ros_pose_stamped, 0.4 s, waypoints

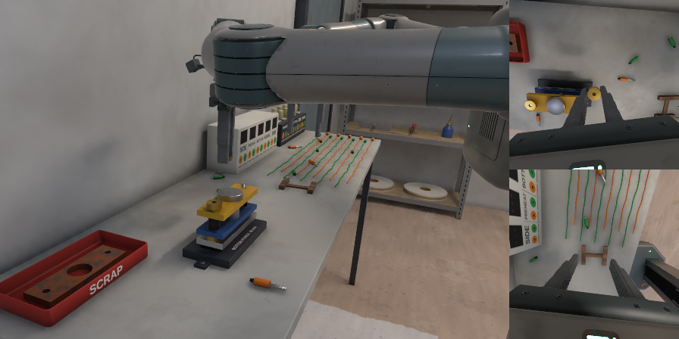R 483 -373 967, 0 0 -100, -99 16 0, 72. L 628 -57 954, 0 0 -100, 5 -100 0, 29. Base. Camera 381 786 1194, 20 -94 -29, -97 -22 6
right_pose: {position: {x: 0.4825, y: -0.3734, z: 0.9671}, orientation: {x: 0.649, y: -0.760, z: -0.001, w: 0.001}}
right_gripper: {position: 0.0717}
left_pose: {position: {x: 0.6282, y: -0.0570, z: 0.9536}, orientation: {x: -1.000, y: -0.026, z: -0.002, w: 0.001}}
left_gripper: {position: 0.0288}
base: {forward: 0.0000, left: 0.0000, turn_left: 0.000}

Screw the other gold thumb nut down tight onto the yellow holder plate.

right_pose: {position: {x: 0.4826, y: -0.3736, z: 0.9670}, orientation: {x: 0.649, y: -0.760, z: 0.000, w: 0.001}}
left_pose: {position: {x: 0.5883, y: -0.0254, z: 0.9530}, orientation: {x: -0.886, y: -0.463, z: -0.001, w: 0.001}}
left_gripper: {position: 0.0000}
